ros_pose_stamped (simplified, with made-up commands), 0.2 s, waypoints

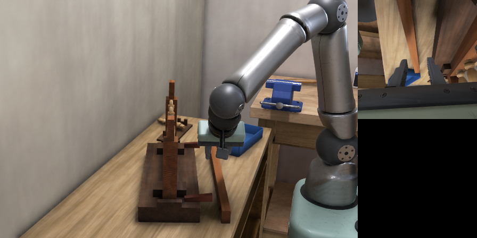R 343 199 107, 18 -52 -83, 95 32 0, 36. Base. Camera 134 1178 568, 29 -89 -34, -95 -31 2
pose: {position: {x: 0.3432, y: 0.1985, z: 0.1069}, orientation: {x: 0.557, y: 0.779, z: -0.168, w: 0.235}}
gripper: {position: 0.0361}
base: {forward: 0.0000, left: 0.0000, turn_left: 0.000}

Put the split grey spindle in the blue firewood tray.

pose: {position: {x: 0.3581, y: 0.2035, z: 0.1557}, orientation: {x: 0.567, y: 0.793, z: -0.131, w: 0.183}}
gripper: {position: 0.0362}
